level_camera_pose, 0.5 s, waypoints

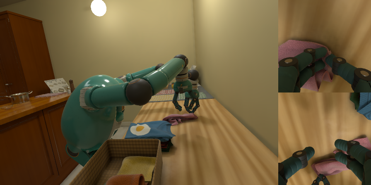R 209 246 749, 7 99 12, -95 3 32, 32, tips 0 -25 146, 12 24 147, -12 24 146. L 299 341 935, -11 99 -1, 99 11 4, 0, tips 0 9 146, 12 -4 146, -12 -5 147. Base. Camera 1156, -2 18 98, 99 12 0
R552561437507599512405503532032t500500500i500500500m500500500 L575585484489599499599511504000t500500500i500500500m500500500 B500500500

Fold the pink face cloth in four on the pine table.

Rt500499500m500501500 L573570481498600499600502498001t500483491i500512494m500514493
